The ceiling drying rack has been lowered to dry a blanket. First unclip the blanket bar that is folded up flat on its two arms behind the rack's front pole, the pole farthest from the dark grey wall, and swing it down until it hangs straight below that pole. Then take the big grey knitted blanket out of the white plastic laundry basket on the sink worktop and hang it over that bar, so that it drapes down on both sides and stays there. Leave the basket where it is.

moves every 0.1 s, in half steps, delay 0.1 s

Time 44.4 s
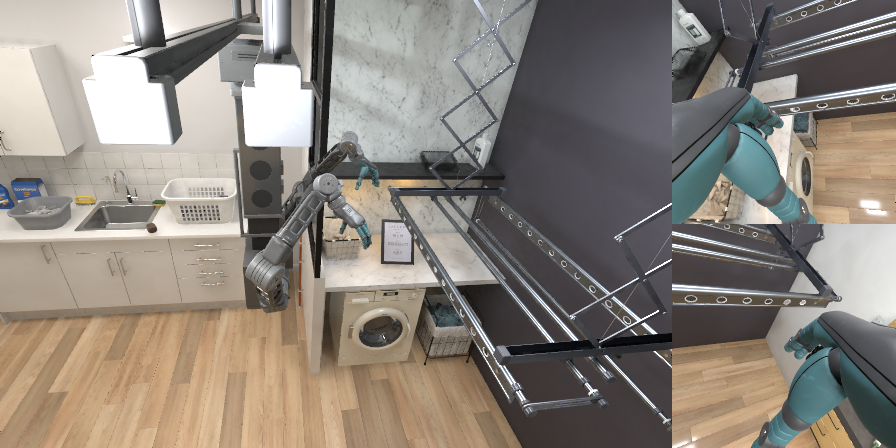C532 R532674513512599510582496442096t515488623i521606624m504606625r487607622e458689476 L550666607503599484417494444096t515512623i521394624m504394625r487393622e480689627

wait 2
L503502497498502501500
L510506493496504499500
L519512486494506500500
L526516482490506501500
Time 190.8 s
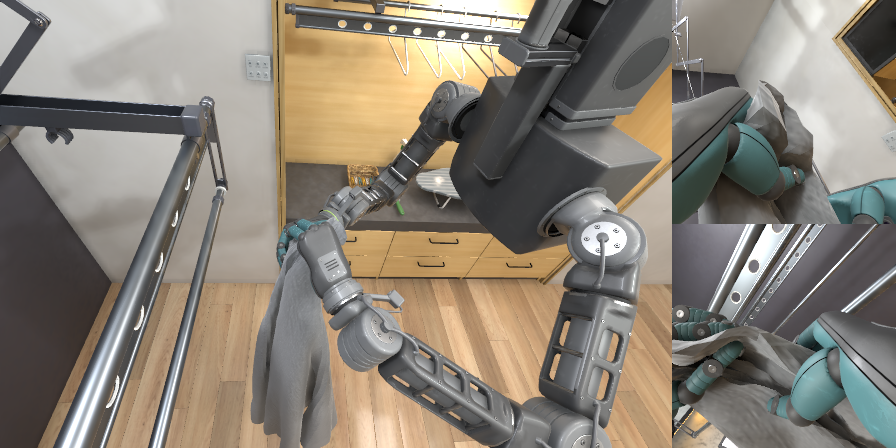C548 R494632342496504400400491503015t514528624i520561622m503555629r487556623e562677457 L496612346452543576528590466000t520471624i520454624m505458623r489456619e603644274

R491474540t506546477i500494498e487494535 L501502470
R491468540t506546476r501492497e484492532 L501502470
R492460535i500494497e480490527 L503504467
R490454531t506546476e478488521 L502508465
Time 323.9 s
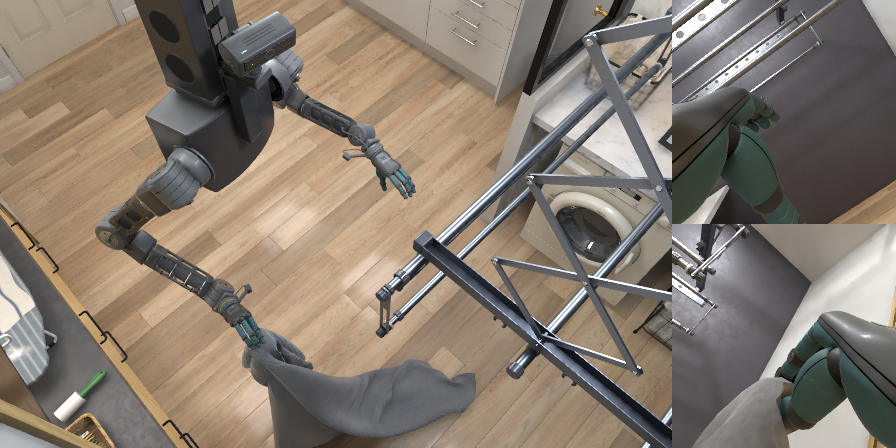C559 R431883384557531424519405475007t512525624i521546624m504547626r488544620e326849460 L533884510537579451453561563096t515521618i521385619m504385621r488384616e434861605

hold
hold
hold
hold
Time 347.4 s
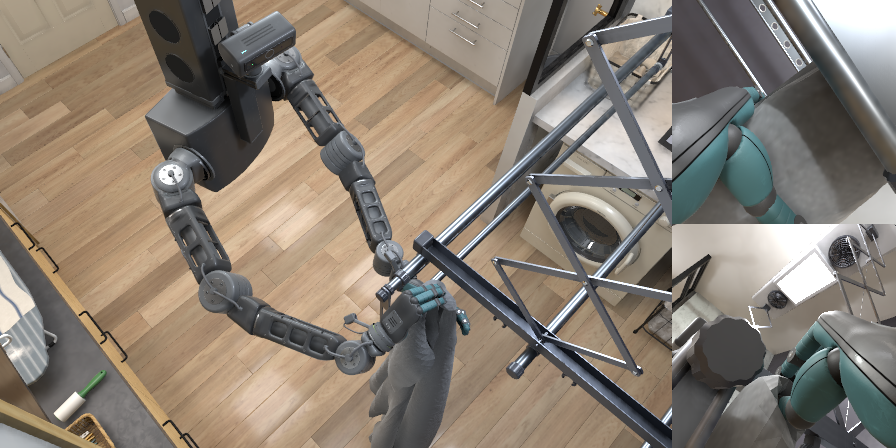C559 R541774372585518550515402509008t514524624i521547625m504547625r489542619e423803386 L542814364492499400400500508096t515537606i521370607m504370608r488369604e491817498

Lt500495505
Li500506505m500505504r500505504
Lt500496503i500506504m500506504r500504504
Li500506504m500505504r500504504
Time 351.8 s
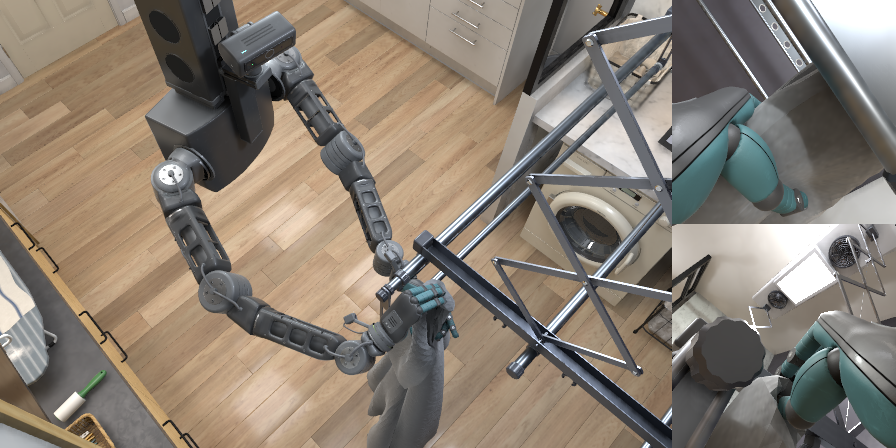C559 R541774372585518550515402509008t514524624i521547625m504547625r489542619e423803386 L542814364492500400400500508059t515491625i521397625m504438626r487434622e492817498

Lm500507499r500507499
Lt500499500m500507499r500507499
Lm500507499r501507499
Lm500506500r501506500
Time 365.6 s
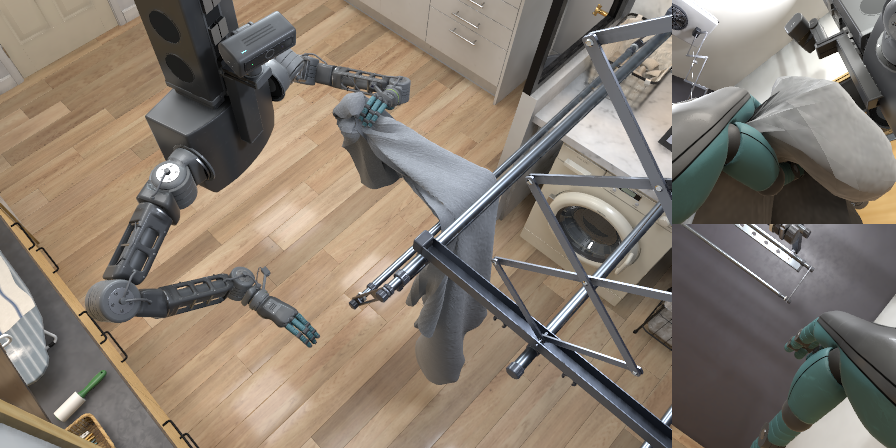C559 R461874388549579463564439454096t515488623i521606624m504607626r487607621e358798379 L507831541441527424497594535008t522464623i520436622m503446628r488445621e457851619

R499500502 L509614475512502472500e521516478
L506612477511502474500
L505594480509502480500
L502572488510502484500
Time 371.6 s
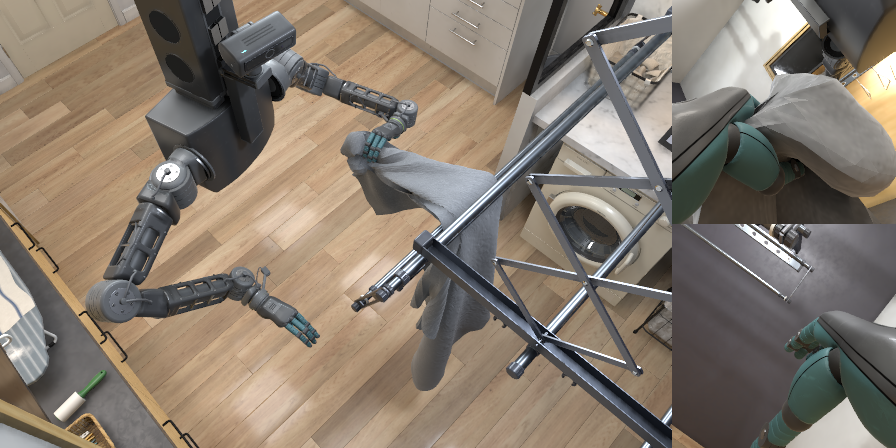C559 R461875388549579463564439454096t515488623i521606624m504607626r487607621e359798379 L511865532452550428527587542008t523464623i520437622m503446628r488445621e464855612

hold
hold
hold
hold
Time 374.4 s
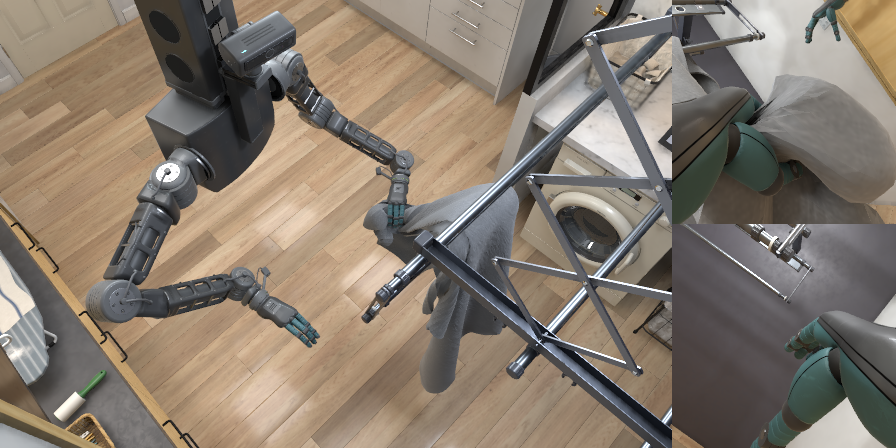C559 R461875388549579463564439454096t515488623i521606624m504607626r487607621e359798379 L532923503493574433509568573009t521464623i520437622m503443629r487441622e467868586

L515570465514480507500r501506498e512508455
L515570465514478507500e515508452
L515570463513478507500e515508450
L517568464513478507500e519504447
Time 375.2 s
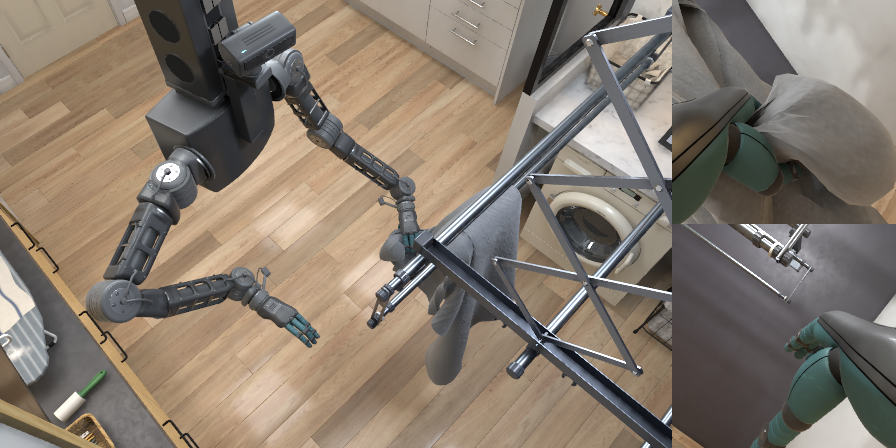C559 R461875388549579463564439454096t515488623i521606624m504607626r487607621e359798379 L546941487509579439491561579010t520464623i520437622m503443629r488440622e475869564

L502550482510486508500e529490453
L492538493e518496472
L487528502507496509500e508502488
Le503504497
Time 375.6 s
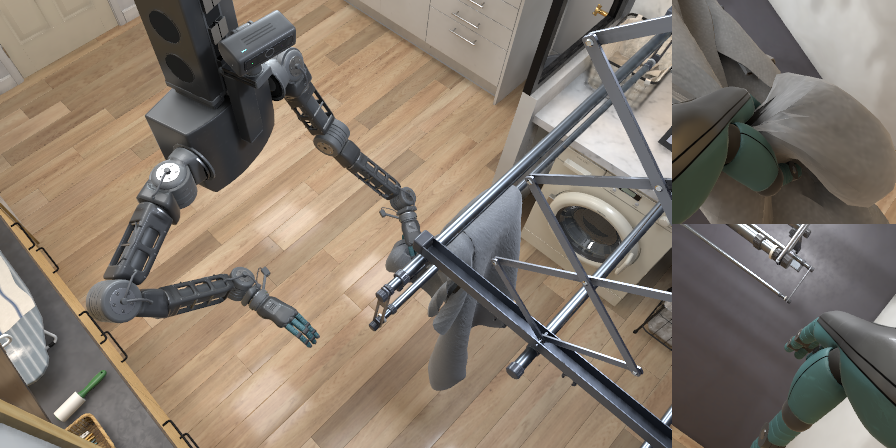C559 R461875388549579463564439454096t515488623i521606624m504607626r487607621e359798379 L551948481515581443483559579010t519464623i520437622m503443629r488441621e481866555

Le503504499
Le503504499
Le503504499
Le503504499
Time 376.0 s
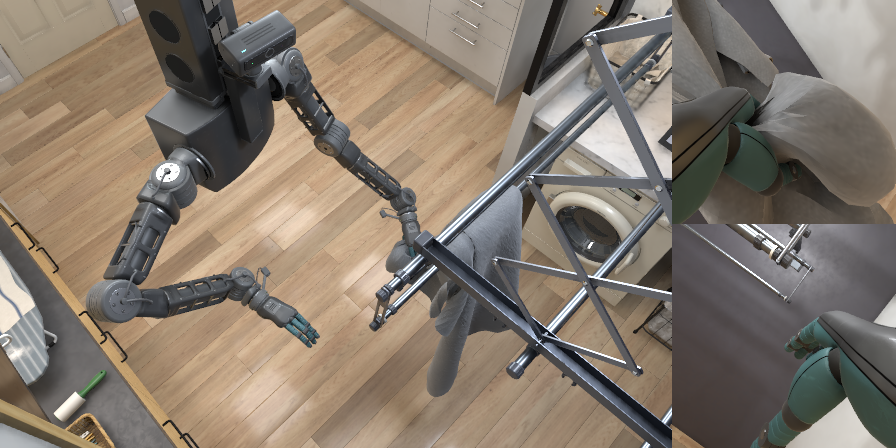C559 R461875388549579463564439454096t515488623i521606624m504607626r487607621e359798379 L551949481515581444483558580010t519464623i520437622m503443629r488441621e481866555

Le502504501
Le503502499
Le503504499
Le501504496
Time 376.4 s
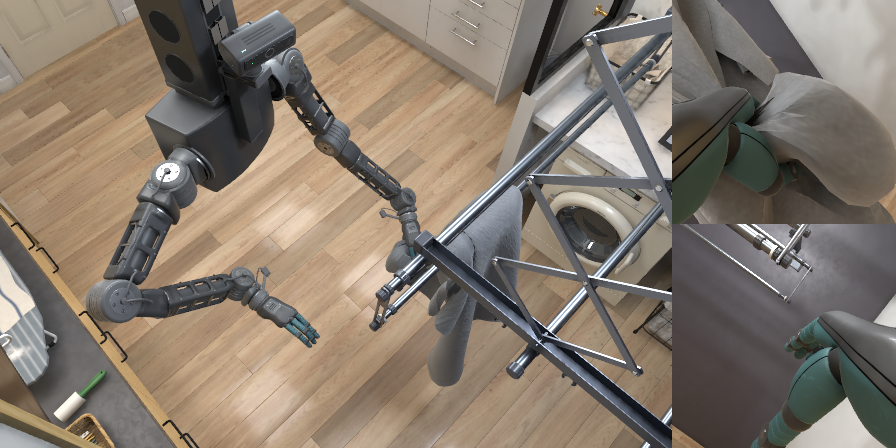C559 R461875388549579463564439454096t515488623i521606624m504607626r487607621e359798379 L551949481515581444483558580010t519464623i520437622m503443629r488441621e481866555

Le501504496
Le501504496
Le501504496
R499506502e497508501 L483524507e490514509
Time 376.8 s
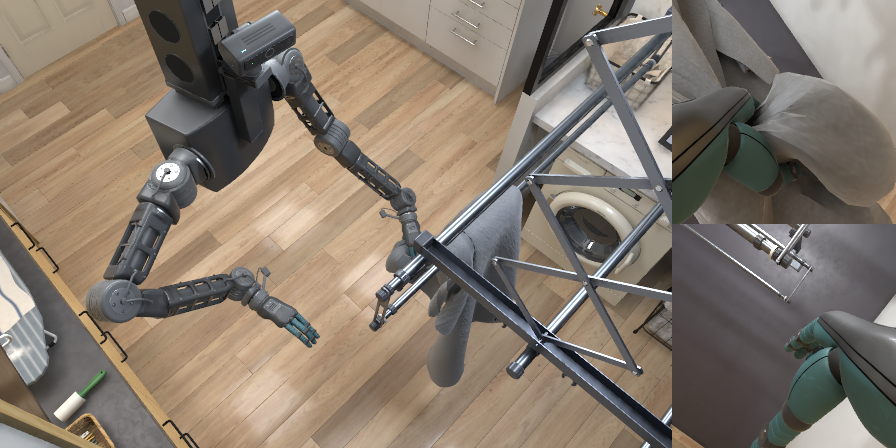C559 R461875388549579463564439454096t515488623i521606624m504607626r487607621e359798379 L551949481515581444483558580010t519464623i520437622m503443629r488441621e481866555

R499518502e497520501 L483538507e490528509
R497534501e497536501 L483556507e492542506
R497548501e500544500 L483570507e501546498
R497560501e507550498 L483580507e510542491
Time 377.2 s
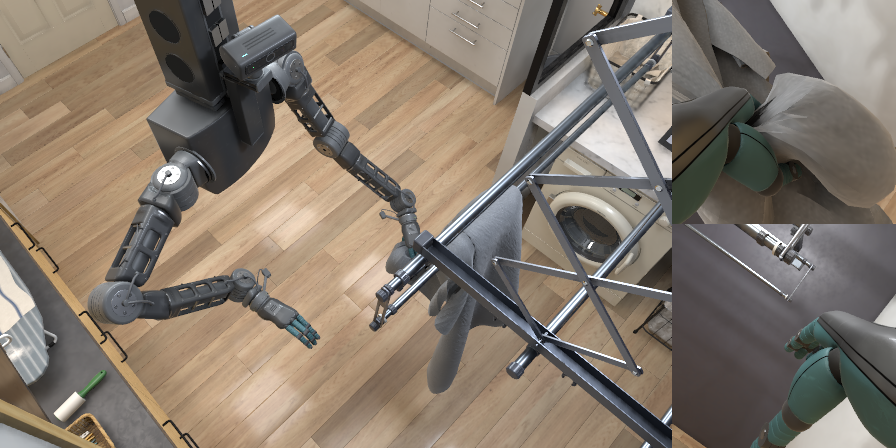C559 R461878388549579463564439454096t515488623i521606624m504607626r487607621e359802379 L551952481515581444482558580010t519464623i520437622m503443629r488440621e480870556

R499558502e510550497 L483578507e510540489
R499550502e503546499 L483572505e504542495
R497548501e500546500 L483568507r500505498e501546498
R498546499e498546499 L485566505e498546499
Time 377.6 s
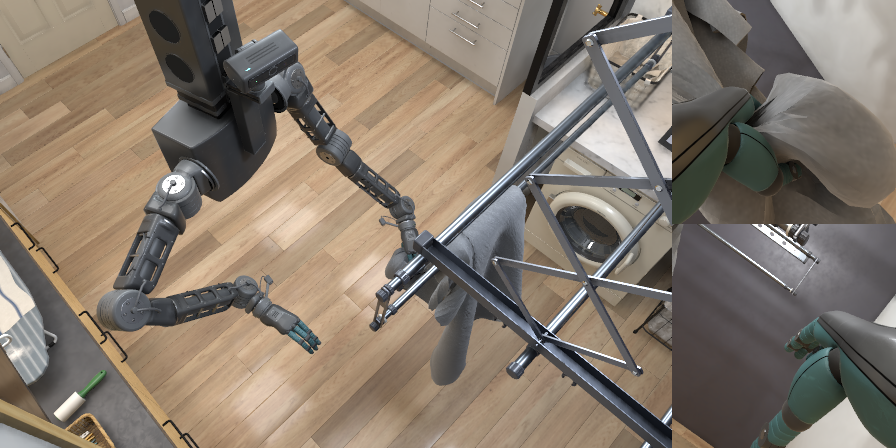C559 R461890388549579463564439454096t515488623i521606624m504607626r487607621e360812379 L551964481515582444482558580009t519464623i520436622m503443629r488441621e482879554

R500538500e493544502 L485556505e487552508
R498524499e486534504 L483542505e479546516
R497510501 Lr500504499e498518499
hold
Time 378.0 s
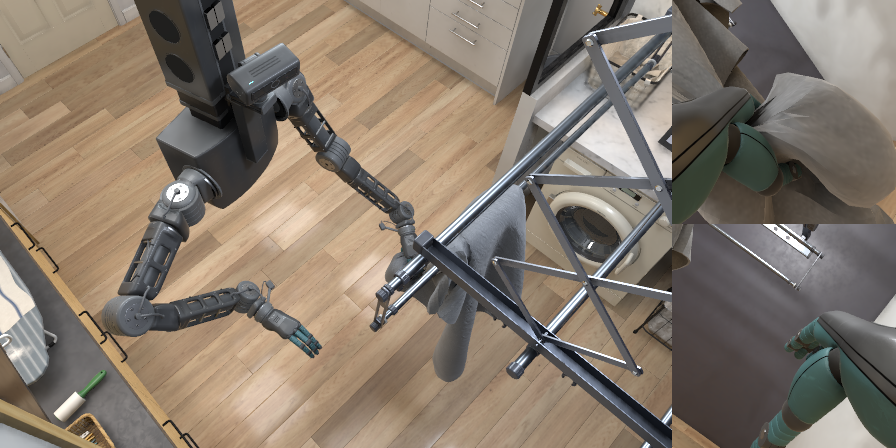C559 R461897388549579463564439454096t515488623i521606624m504607626r487607621e359821379 L551971481515582444482558580009t519464623i520436622m503443629r488441621e480889556

L486516504
hold
R497502501
hold
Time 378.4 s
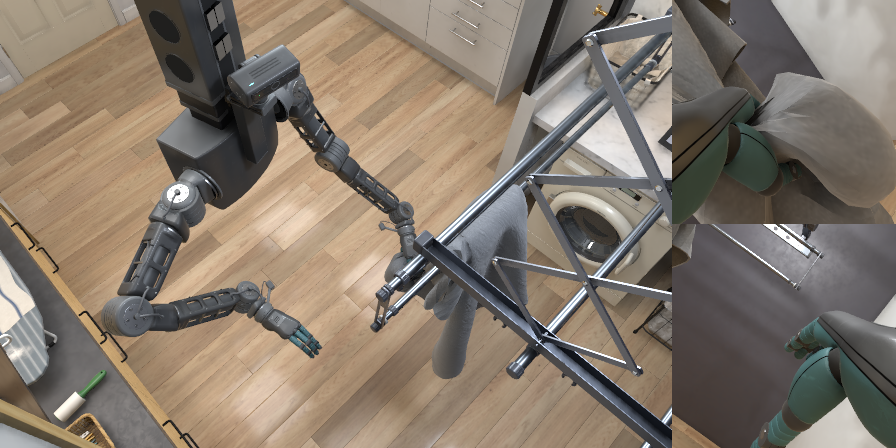C559 R461897388549579463564439454096t515488623i521606624m504607626r487607621e359821379 L550972482514582444482557580009t519464623i520436622m503443629r488441621e480890556

hold
hold
hold
hold
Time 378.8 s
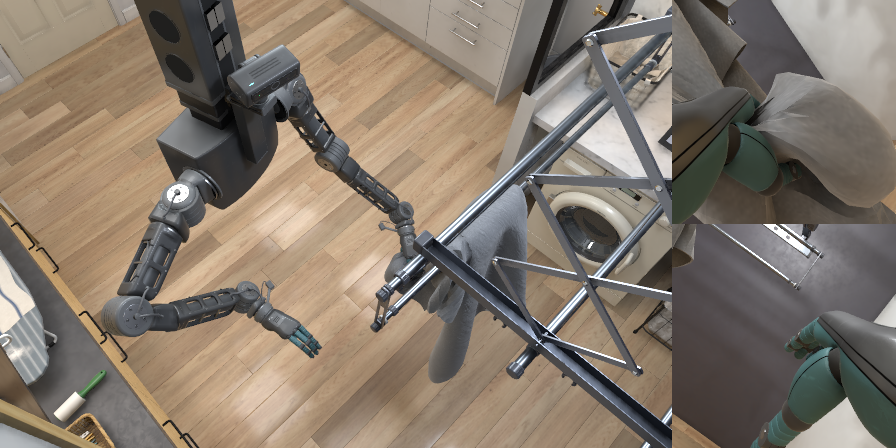C559 R461897388549579463564439454096t515488623i521606624m504607626r487607621e359821379 L550972481514582444482557580009t519464623i520436622m503443629r488441621e480890556

hold
hold
hold
hold
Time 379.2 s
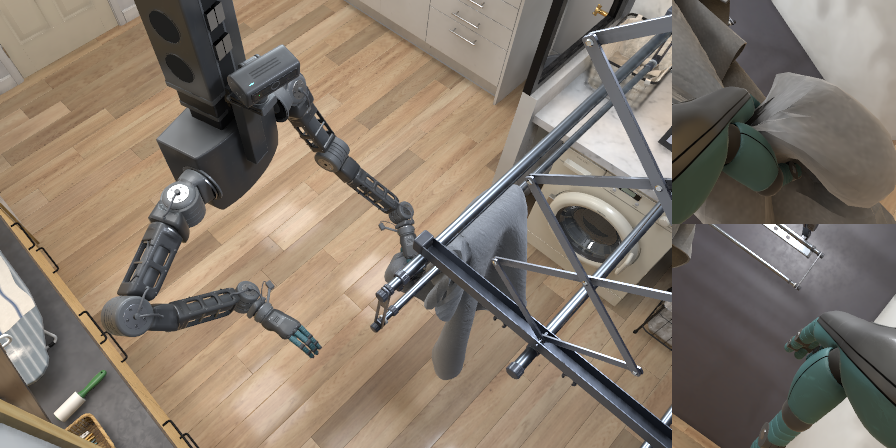C559 R461897388549579463564439454096t515488623i521606624m504607626r487607621e359821379 L550972481514582444482557580009t519464623i520436622m503443629r488441621e480890556

hold
hold
hold
hold
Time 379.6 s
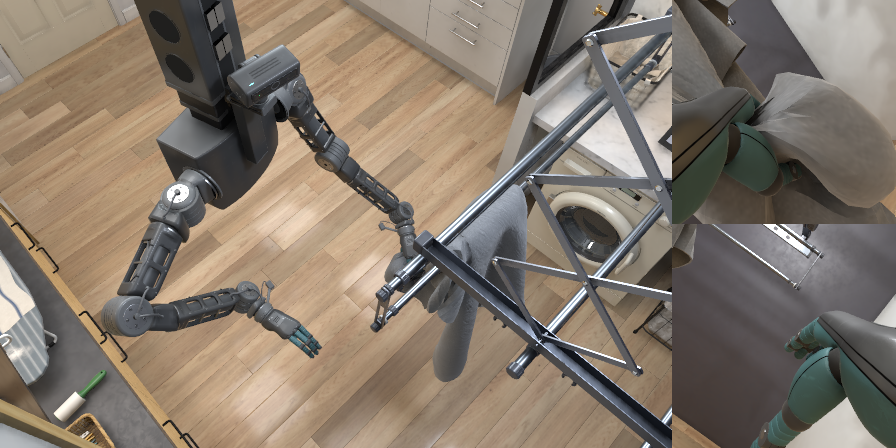C559 R461897388549579463564439454096t515488623i521606624m504607626r487607621e359821379 L550972481514582444482557580009t519464623i520436622m503443629r488441621e480890556

hold
hold
hold
hold
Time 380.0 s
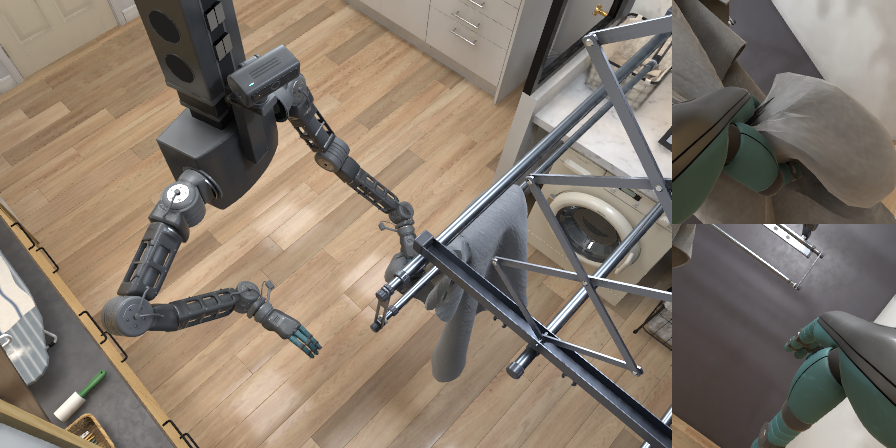C559 R461897388549579463564439454096t515488623i521606624m504607626r487607621e359821379 L550972481514582444482557580009t519464623i520436622m503443629r488441621e480890556

hold
hold
hold
hold
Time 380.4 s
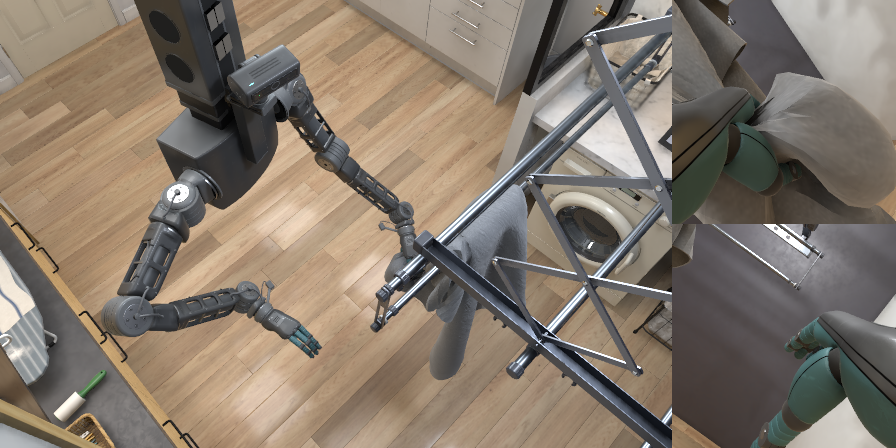C559 R461897388549579463564439454096t515488623i521606624m504607626r487607621e359821379 L550972481514582444482557580009t519464623i520436622m503443629r488441621e480890556

hold
hold
hold
hold
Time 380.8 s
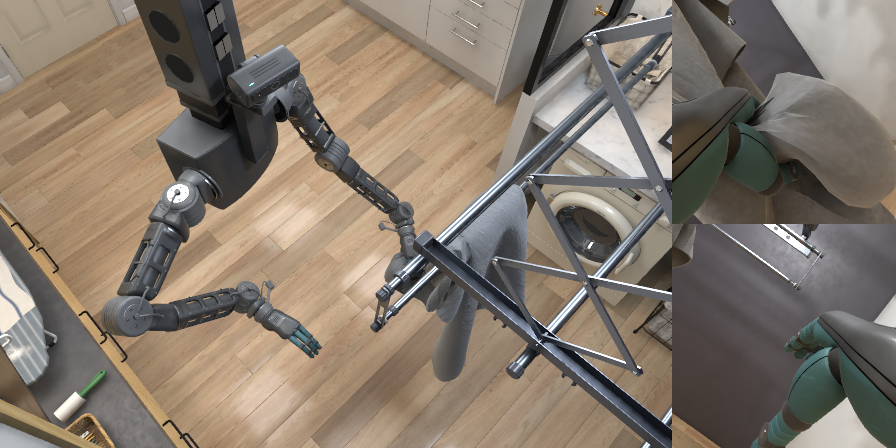C559 R461897388549579463564439454096t515488623i521606624m504607626r487607621e359821379 L550972481514582444482557580009t519464623i520436622m503443629r488441621e480890556

hold
hold
hold
hold
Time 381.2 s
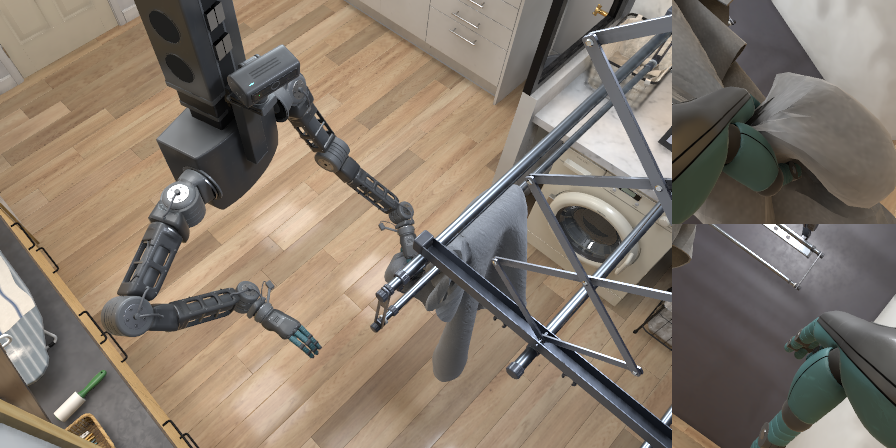C559 R461897388549579463564439454096t515488623i521606624m504607626r487607621e359821379 L550972481514582444482557580009t519464623i520436622m503443629r488441621e480890556

hold
hold
hold
hold
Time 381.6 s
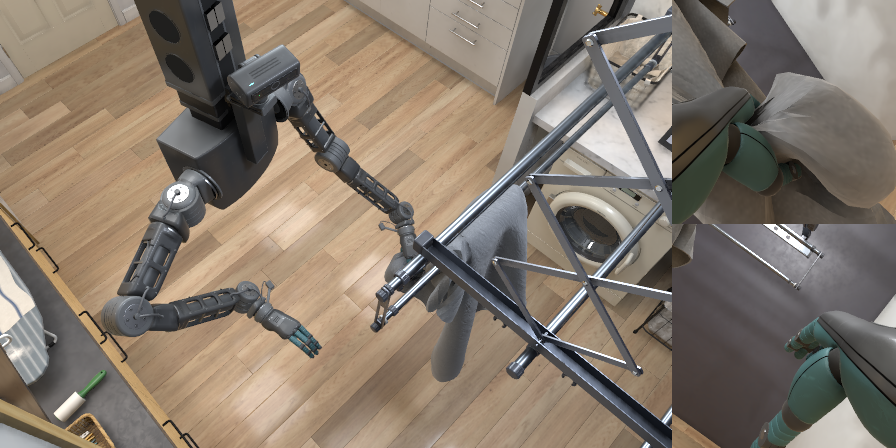C559 R461897388549579463564439454096t515488623i521606624m504607626r487607621e359821379 L550972481514582444482557580009t519464623i520436622m503443629r488441621e480890556

hold
hold
hold
hold
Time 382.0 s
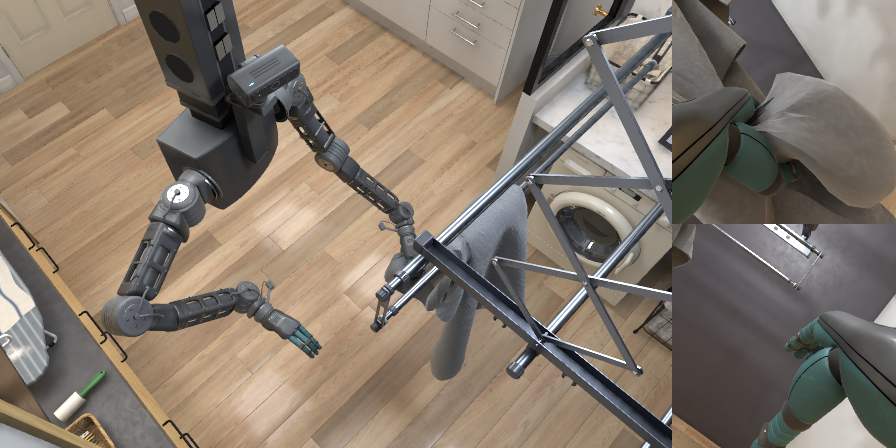C559 R461897388549579463564439454096t515488623i521606624m504607626r487607621e359821379 L550972481514582444482557580009t519464623i520436622m503443629r488441621e480890556

hold
hold
hold
hold
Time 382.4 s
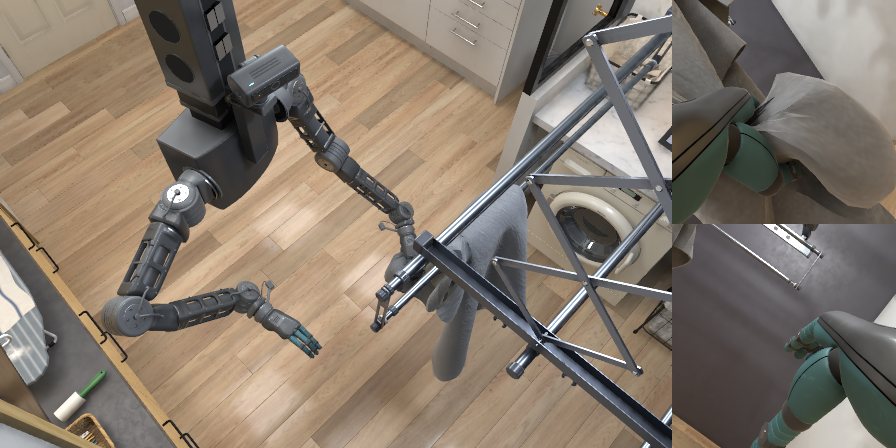C559 R461897388549579463564439454096t515488623i521606624m504607626r487607621e359821379 L550972481514582444482557580009t519464623i520436622m503443629r488441621e480890556

hold
hold
hold
hold
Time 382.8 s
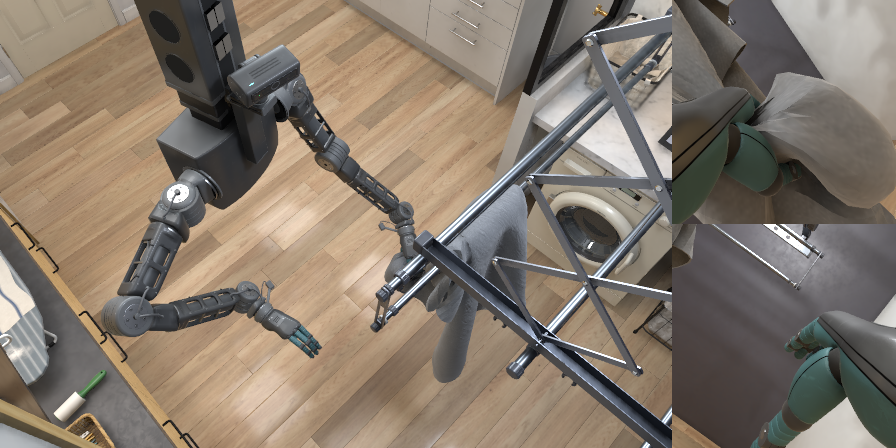C559 R461897388549579463564439454096t515488623i521606624m504607626r487607621e359821379 L550972481514582444482557580009t519464623i520436622m503443629r488441621e480890556

hold
hold
hold
hold
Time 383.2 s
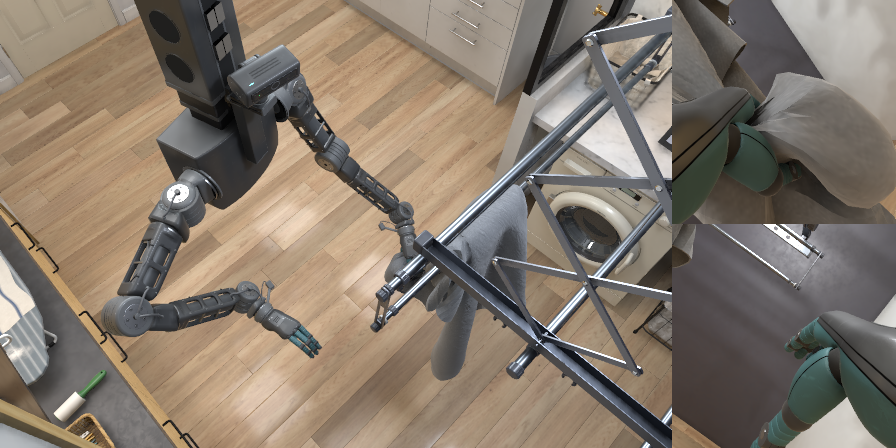C559 R461897388549579463564439454096t515488623i521606624m504607626r487607621e359821379 L550972481514582444482557580009t519464623i520436622m503443629r488441621e480890556

hold
hold
hold
L486516504
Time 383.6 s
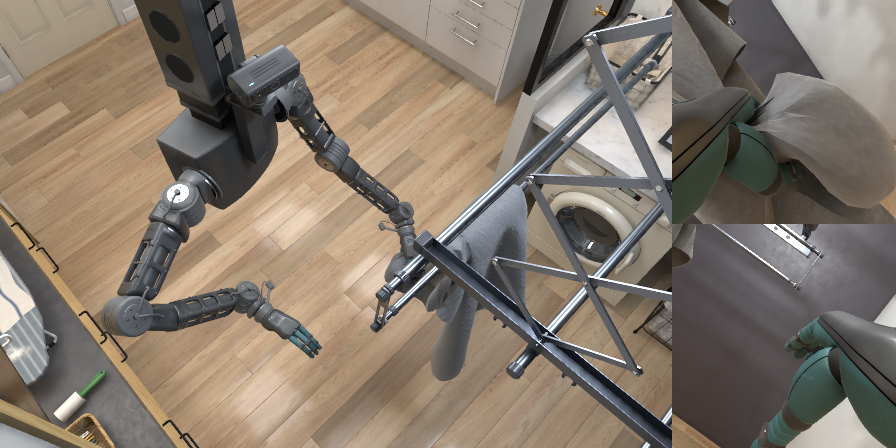C559 R461897388549579463564439454096t515488623i521606624m504607626r487607621e359821379 L550972481514582444482557580009t519464623i520436622m503443629r488441621e480890556

L490514499
L496512494
L504506489504498508500
L510504484506498508500r500504499
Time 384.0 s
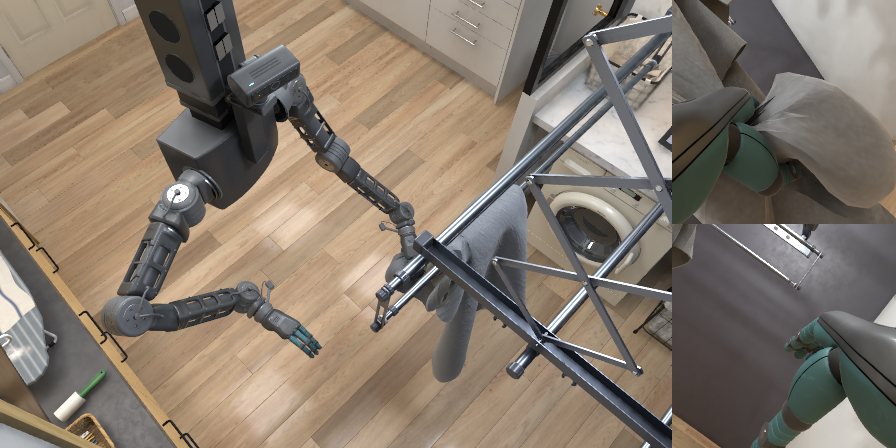C559 R461897388549579463564439454096t515488623i521606624m504607626r487607621e359821379 L551971481514582444482557580009t519464623i520436622m503444629r488441621e481889555

L512502483506498508500
L513498481
L512498485504498506500r500504499
L510498489
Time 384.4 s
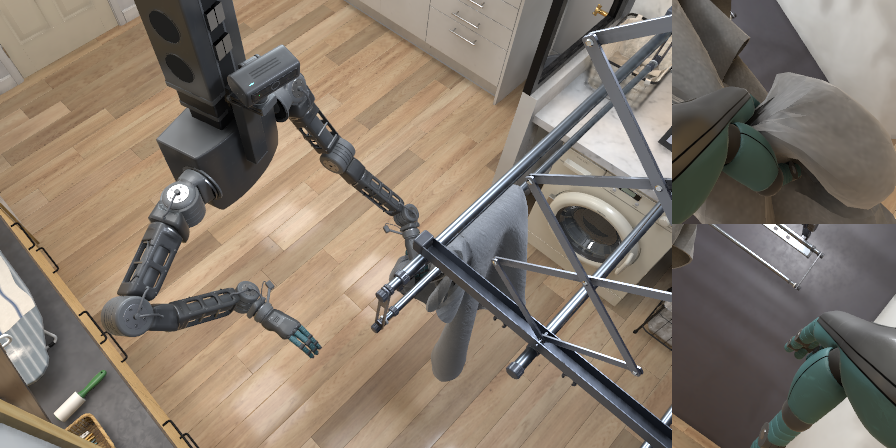C559 R461897388549579463564439454096t515488623i521606624m504607626r487607621e359821379 L555970477513583446480556581009t519464623i520436622m503444629r488442621e485886552

L506500494i500508498
hold
Lr500504499
hold
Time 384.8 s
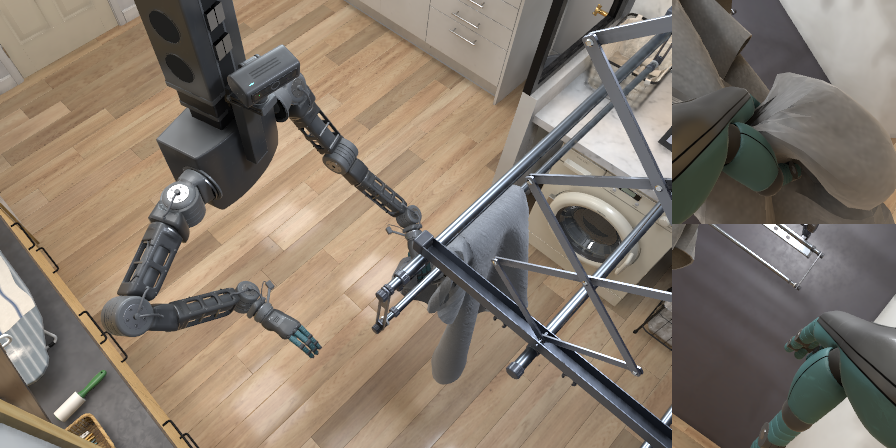C559 R461897388549579463564439454096t515488623i521606624m504607626r487607621e359821379 L556969476512584447479555581009t519464623i520436622m503444629r488442621e487885550

hold
hold
hold
hold
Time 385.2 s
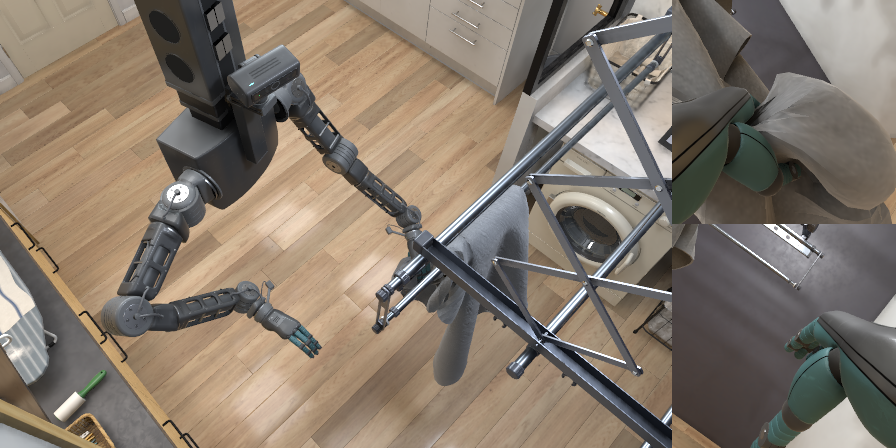C559 R461897388549579463564439454096t515488623i521606624m504607626r487607621e359821379 L556969476512584447479555581009t519464623i520436622m503444629r488442621e487885551

hold
hold
hold
hold
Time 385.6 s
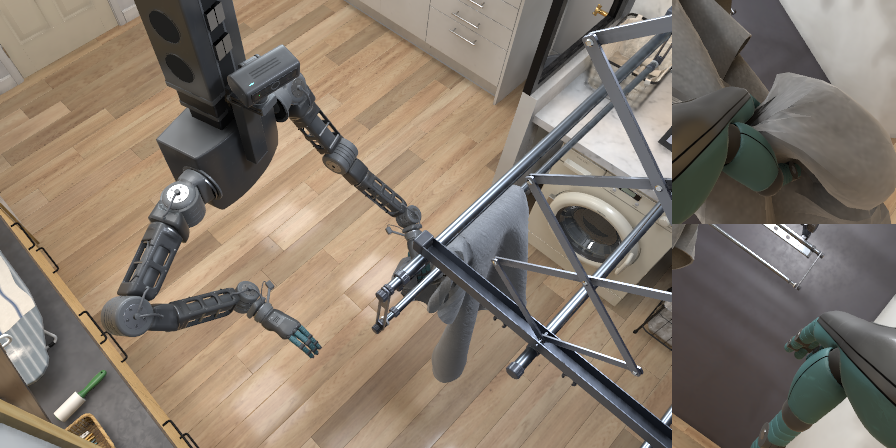C559 R461897388549579463564439454096t515488623i521606624m504607626r487607621e359821379 L556969476512584447479555581009t519464623i520436622m503444629r488442621e487885551

hold
hold
hold
hold
